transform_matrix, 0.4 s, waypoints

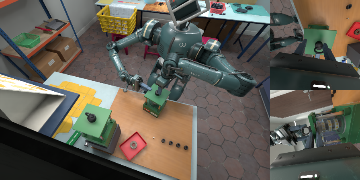R 416 35 194, -4 100 0, 0 0 -100, 9. L 395 110 243, -1 0 -100, 99 -12 -1, 55. Base. Camera 823 243 816, -46 -37 -81, -61 79 -1
right matrix: 0.999 0.003 -0.038 0.416 0.038 0.004 0.999 0.035 0.003 -1.000 0.004 0.194; gripper: 0.009
left matrix: 0.122 0.993 -0.007 0.395 0.993 -0.122 0.001 0.110 0.000 -0.007 -1.000 0.243; gripper: 0.055
base: 0.000 0.000 0.000

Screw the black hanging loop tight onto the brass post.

right matrix: 0.999 0.006 -0.037 0.416 0.037 0.001 0.999 0.034 0.006 -1.000 0.001 0.194; gripper: 0.000
left matrix: 0.072 0.997 0.001 0.397 0.997 -0.072 0.003 0.078 0.003 0.001 -1.000 0.242; gripper: 0.056
